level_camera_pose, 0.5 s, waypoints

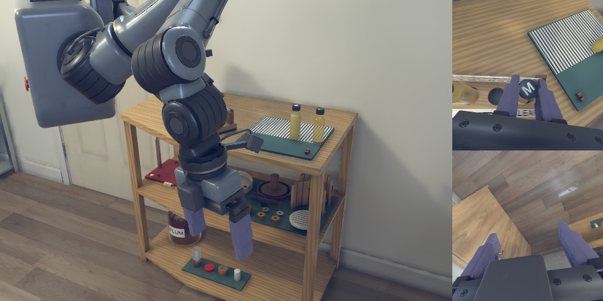R -17 426 568, 14 99 1, -70 9 71, 94. L -39 526 1544, 61 73 30, 43 1 -90, 27. Base. Camera 659, -1 44 90, 100 2 0
R496607392514599501430509571094 L490632636561573530543501410027 B500500500

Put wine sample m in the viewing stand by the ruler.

L490634636562573529542500409000 B500500501
